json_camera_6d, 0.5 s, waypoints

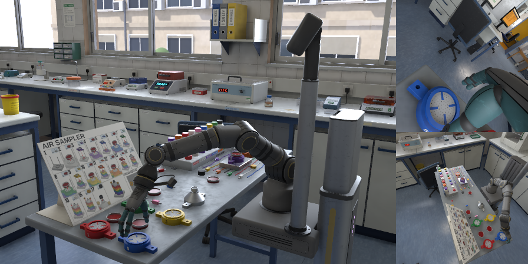R -185 283 1125, -2 97 24, -53 19 -83, 81, tips 12 -11 103, 18 89 104, 3 90 105. Base. Camera 606, 1 -97 -24
{"arm": {"position": [-0.185, 0.283, 1.125], "rotation": [0.849, 0.142, -0.510, -0.529, 0.193, -0.826], "gripper": 0.081, "thumb": [0.012, -0.011, 0.103], "index": [0.018, 0.089, 0.104], "middle": [0.003, 0.090, 0.105]}, "base": [0.000, 0.000, 0.000]}

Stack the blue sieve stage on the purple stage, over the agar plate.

{"arm": {"position": [-0.185, 0.323, 1.135], "rotation": [0.853, 0.140, -0.502, -0.521, 0.196, -0.831], "gripper": 0.081, "thumb": [0.012, -0.011, 0.103], "index": [0.018, 0.089, 0.104], "middle": [0.003, 0.090, 0.105]}, "base": [0.000, 0.000, 0.000]}
